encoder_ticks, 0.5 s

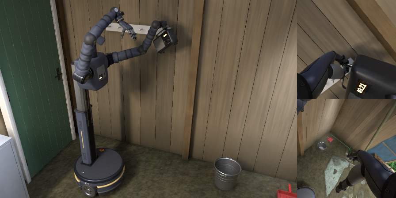R joints 158 5 -92 64 -62 104 -118, 374 39 1635, 0 0 -100, 100 0 0, 96, tips 15 -12 123, 21 106 124, 4 106 125, -13 107 122, -28 104 102. L joints 101 32 -36 68 -35 -115 28, 527 529 1612, 1 64 -77, -8 -77 -64, 0, tips 16 -53 120, 25 -60 124, 4 -71 126, -10 -43 56, -22 -42 51. Torso joints 863. Camera 1237 -1806 2150, -31 83 -46, 94 35 1
3848,2105,1004,2778,1343,3230,708,96,15,-12,123,21,106,124,4,106,125,-13,107,122,-28,104,102,3203,2417,1634,2823,1651,737,2368,0,16,-53,120,25,-60,124,4,-71,126,-10,-43,56,-22,-42,51,863

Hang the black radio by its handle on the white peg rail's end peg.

3849,2111,1005,2785,1344,3230,710,96,15,-12,123,21,106,124,4,106,125,-13,107,122,-28,104,102,3142,2456,1746,2991,1671,736,2248,1,18,-71,109,23,-51,120,4,-68,125,-10,-43,55,-21,-42,51,863
